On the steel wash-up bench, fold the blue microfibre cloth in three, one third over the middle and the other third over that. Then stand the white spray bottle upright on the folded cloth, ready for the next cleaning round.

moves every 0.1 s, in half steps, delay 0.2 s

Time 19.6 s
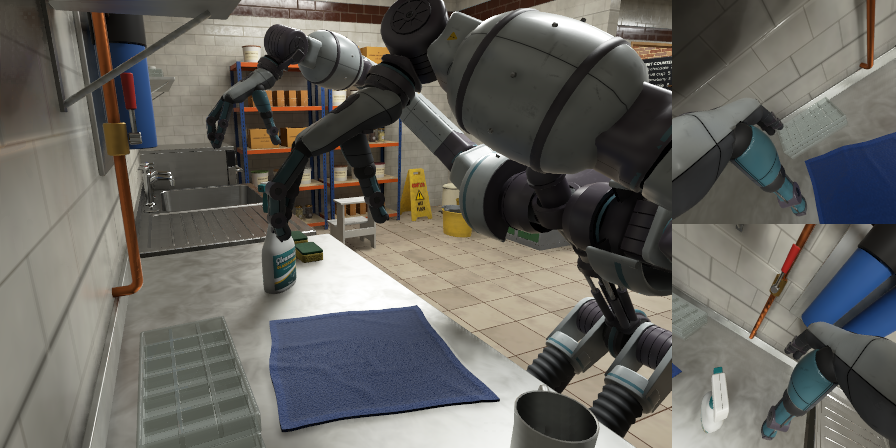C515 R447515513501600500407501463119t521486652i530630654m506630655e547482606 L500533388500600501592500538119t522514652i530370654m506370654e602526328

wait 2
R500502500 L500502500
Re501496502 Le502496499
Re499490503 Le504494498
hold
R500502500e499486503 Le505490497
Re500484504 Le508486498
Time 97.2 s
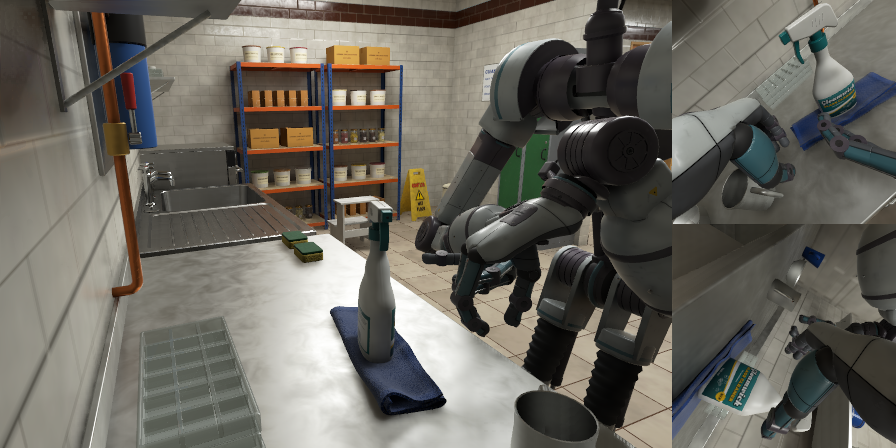C515 R549567425402510484516500401119t522487652i530630653m505630655e578595564 L555567384500600500599500517032t521468653i529416654m506415655e660592383

hold
hold
hold
hold
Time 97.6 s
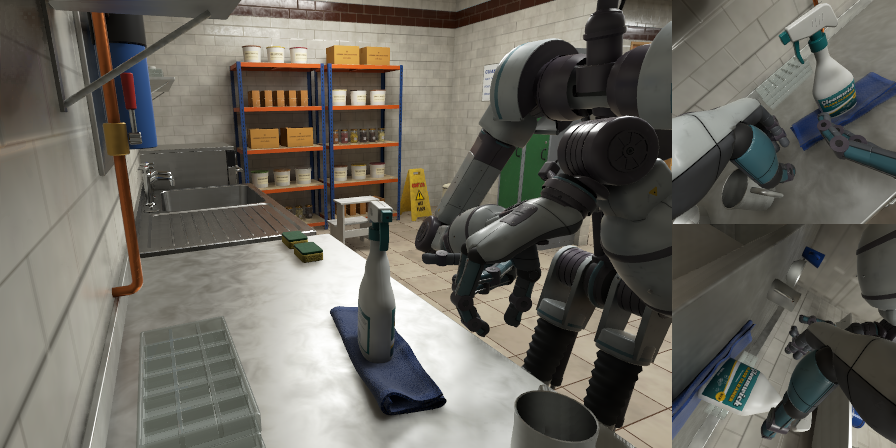C515 R549567425402510484516500401119t522487652i530630653m505630655e578595564 L555567384500600500599500517032t521468653i529416654m506415655e660592383

hold
hold
hold
hold
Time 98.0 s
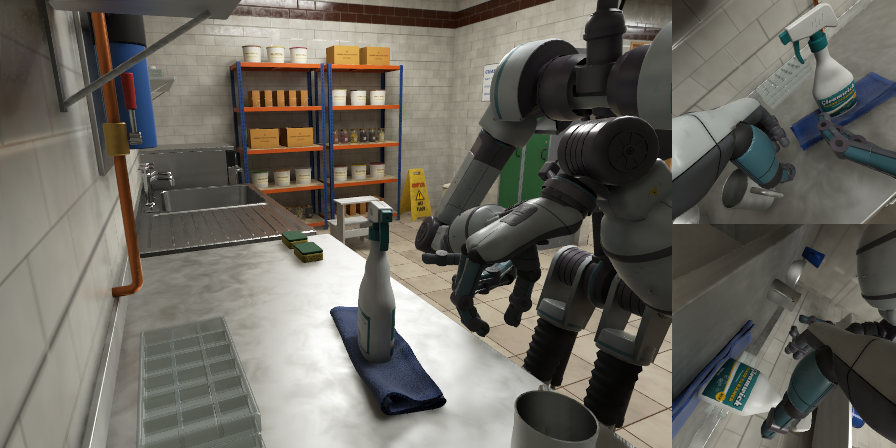C515 R549567425402510484516500401119t522487652i530630653m505630655e578595564 L555567384500600500599500517032t521468653i529416654m506415655e660592383

done
